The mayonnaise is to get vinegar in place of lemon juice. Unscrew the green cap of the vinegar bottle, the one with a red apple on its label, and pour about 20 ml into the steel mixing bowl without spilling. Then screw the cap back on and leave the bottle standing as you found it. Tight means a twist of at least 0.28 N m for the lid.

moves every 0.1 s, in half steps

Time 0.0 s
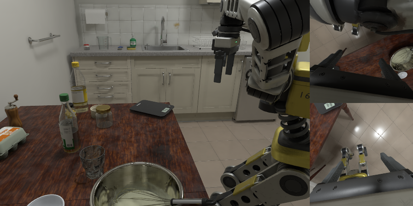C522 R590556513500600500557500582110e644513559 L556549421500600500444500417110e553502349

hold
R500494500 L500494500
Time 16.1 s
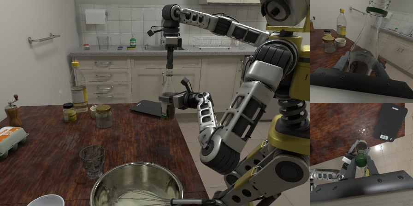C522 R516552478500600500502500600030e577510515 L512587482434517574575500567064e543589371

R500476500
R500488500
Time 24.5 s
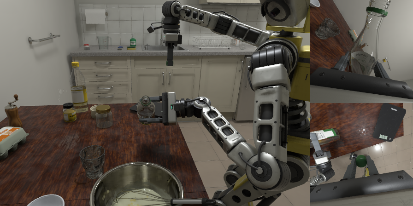C522 R516550478500600500502500600030e577509514 L487581429402511514501425567064e571592357

L529492580479528502500
L529498577479528502500
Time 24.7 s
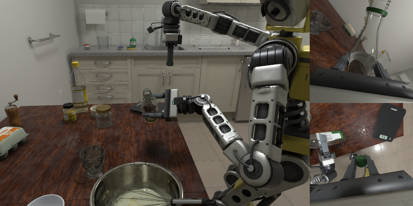C522 R516550478500600500502500600030e577509514 L490580438403512523509431572064e567592359

L530500576480530503500
L530502573480530506500
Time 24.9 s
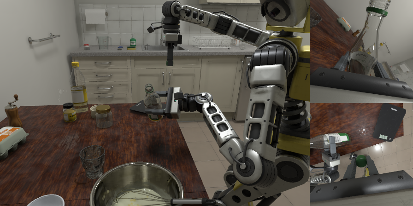C522 R516550478500600500502500600030e577509514 L493580446406513533518437576064e564592360

L533504570480530506500
L534506568480528506500
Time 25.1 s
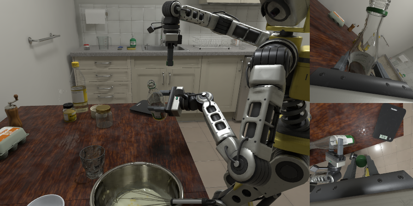C522 R516550478500600500502500600030e577509514 L497581453410514542527444578064e561592362

L533506567482528508500
L534508568480530509500
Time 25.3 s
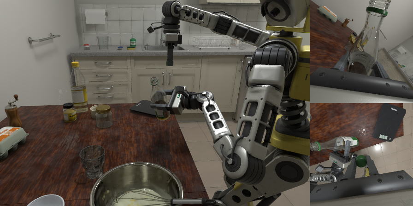C522 R516550478500600500502500600030e577509514 L500582461414515550537451579064e558593364

L537508565481530512500
L537508565481528512500
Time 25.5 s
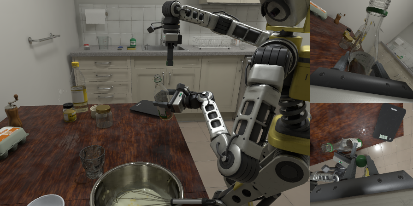C522 R516550478500600500502500600030e577509514 L504583468420515557548459578064e555593366

L537510565481526512500
L537508560481526515500
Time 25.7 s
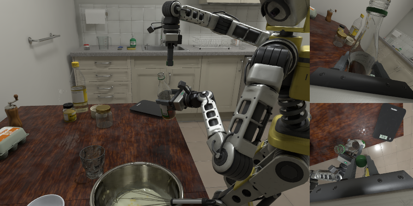C522 R516550478500600500502500600030e577509514 L508585475425516564557467576064e552593369

L534510551482526516500
L525508540481524518500
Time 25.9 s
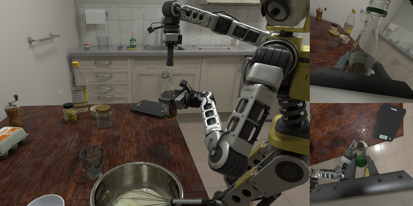C522 R516550478500600500502500600030e577509514 L512586480430516569566476572064e550593371

L518506531479520519500
L509504517481514520500
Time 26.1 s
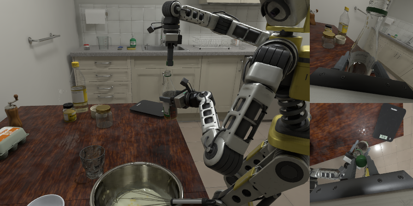C522 R516550478500600500502500600030e577509514 L513586483433517573572487568064e547592372

L502504504482510519500
L496502496488506513500
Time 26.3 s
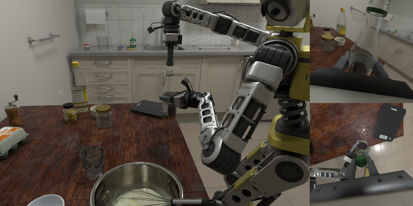C522 R516550478500600500502500600030e577509514 L513587483435517574574496567064e545590372

L496502496492502509500
L497500497
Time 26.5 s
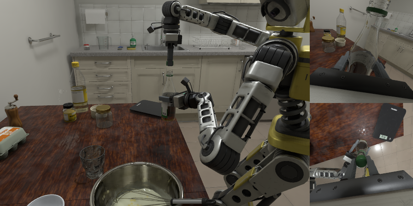C522 R516550478500600500502500600030e577509514 L513588482434517574575500567064e544589371

hold
hold
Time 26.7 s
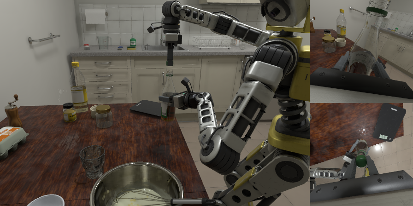C522 R516550478500600500502500600030e577509514 L512587482434517573575500567064e544589371

hold
R503512500500500500504
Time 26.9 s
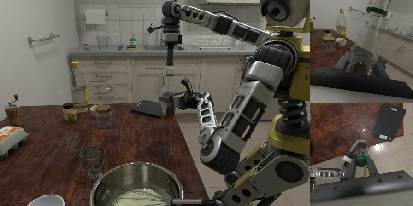C522 R516550478500600500502500600030e577509514 L512587482434517573575500567064e544589371

R504522501 L500498500
R503528503
